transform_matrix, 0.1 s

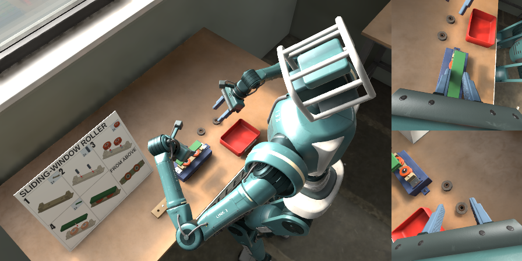R 391 -56 71, 40 45 -80, 76 -65 0, 56. L 385 180 105, -15 -56 -81, -99 15 7, 27. Base. Camera -43 771 1311, 31 -47 -83, -84 -54 -1
right matrix: 0.520 0.757 0.396 0.391 0.606 -0.653 0.454 -0.056 0.603 0.004 -0.798 0.071; gripper: 0.056
left matrix: -0.087 -0.986 -0.145 0.385 -0.811 0.155 -0.564 0.180 0.579 0.069 -0.813 0.105; gripper: 0.027
base: 0.000 0.000 0.000

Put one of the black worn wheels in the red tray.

right matrix: 0.551 0.722 0.419 0.391 0.578 -0.692 0.433 -0.064 0.603 0.004 -0.798 0.053
left matrix: -0.082 -0.985 -0.151 0.384 -0.808 0.155 -0.568 0.171 0.583 0.075 -0.809 0.087; gripper: 0.001
